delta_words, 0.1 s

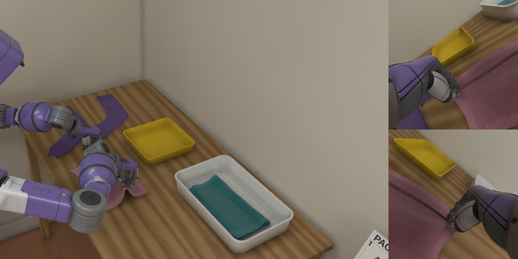R -190 1146 1317, 3 100 3, 77 -5 64, 0, tips 16 36 124, 21 51 126, 3 48 125, -13 47 122. L -338 1146 1496, 4 100 3, -78 5 -63, 2, tips 16 -36 124, 22 -53 126, 9 -54 127, -12 -47 122. Base. Camera 2022, 3 57 82, 100 -5 0

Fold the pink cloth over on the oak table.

R right 10 up 27 away 23 tipaway 2 ccw 7 tipright 1t504538480i497473486m502490494 L left 7 up 26 away 1 tipaway 1 ccw 3 close 2t504461479i498524488m496515492r500500500 B500500500
